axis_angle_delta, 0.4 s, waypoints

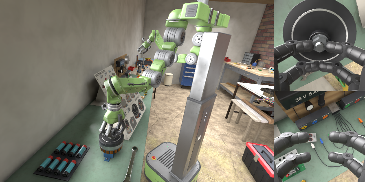R 665 -80 399, 61 11 -78, 19 -98 1, 27, tips 18 -21 131, 18 21 130, -18 21 131, -18 -22 131. L -16 733 111, 0 -1 -100, 4 -100 1, 14, tips 18 15 130, 18 -15 130, -18 -5 130, -18 6 130. Base. Camera -476 1058 564, 66 -66 -36, -68 -73 8

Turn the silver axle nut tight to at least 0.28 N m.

right position: 0.0 0.0 0.0; rotation: -0.63 -0.77 -0.08 0.1; index: 0.0 0.0 0.0; middle: 0.0 0.0 -0.1; ring: 0.0 0.0 0.0
left position: 0.6 1.3 0.0; rotation: 0.00 -0.01 -1.00 45.7; gripper: 0.0; thumb: 0.1 -2.4 -1.8; index: 0.0 3.4 -2.9; middle: 0.0 3.3 -3.3; ring: 0.0 -3.3 -3.2
base: 0.0 0.0 0.0
